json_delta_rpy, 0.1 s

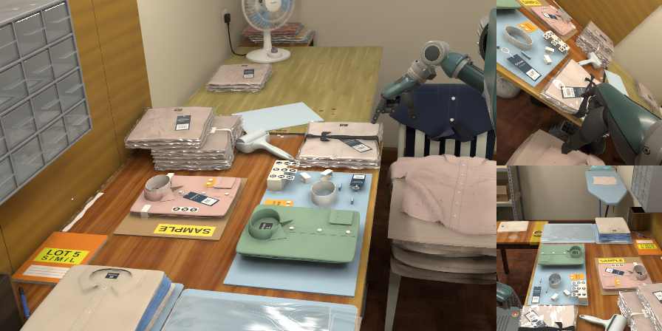R 296 -478 118, 1 0 -100, 100 3 1, 72, tips 15 -12 123, 15 105 124, 6 44 74, -10 40 66, -21 39 60. Base. Camera 252 1229 796, 25 -87 -43, -97 -25 -7

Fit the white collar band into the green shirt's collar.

{"arm": {"position": {"x": 18.3, "y": 14.9, "z": 9.9}, "rotation": {"roll": -0.6, "pitch": -0.8, "yaw": 4.4}}}
